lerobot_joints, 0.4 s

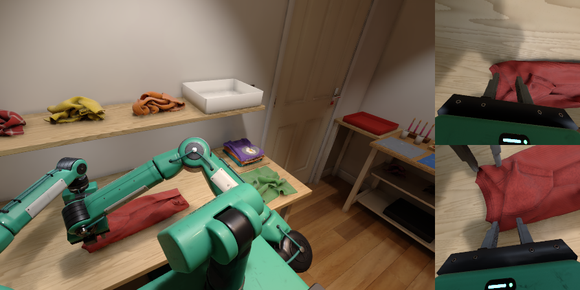R joints 122 -16 -110 82 -76 74 -80, 514 214 52, 36 -8 -93, -11 -99 4, 37. L joints 100 37 -92 83 103 -99 41, 643 219 58, -12 -3 -99, -10 -99 4, 34. Torso joints 396. Base. Camera -118 170 757, 70 -51 -51, -56 -83 7
{"right_j1.pos": 121.8, "right_j2.pos": -16.4, "right_j3.pos": -109.8, "right_j4.pos": 82.5, "right_j5.pos": -76.2, "right_j6.pos": 73.7, "right_j7.pos": -80.5, "right_grip.pos": 33, "left_j1.pos": 99.8, "left_j2.pos": 37.2, "left_j3.pos": -91.6, "left_j4.pos": 83.3, "left_j5.pos": 103.3, "left_j6.pos": -99.0, "left_j7.pos": 41.4, "left_grip.pos": 31, "t1.pos": 395.6, "forward.pos": 0.0, "left.pos": 0.0, "turn_left.pos": 0.0}

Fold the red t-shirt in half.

{"right_j1.pos": 121.2, "right_j2.pos": -16.9, "right_j3.pos": -110.4, "right_j4.pos": 82.1, "right_j5.pos": -76.7, "right_j6.pos": 73.2, "right_j7.pos": -80.2, "right_grip.pos": 34, "left_j1.pos": 98.8, "left_j2.pos": 37.3, "left_j3.pos": -91.7, "left_j4.pos": 84.0, "left_j5.pos": 102.7, "left_j6.pos": -98.0, "left_j7.pos": 41.8, "left_grip.pos": 31, "t1.pos": 395.6, "forward.pos": 0.0, "left.pos": 0.2, "turn_left.pos": 0.0}
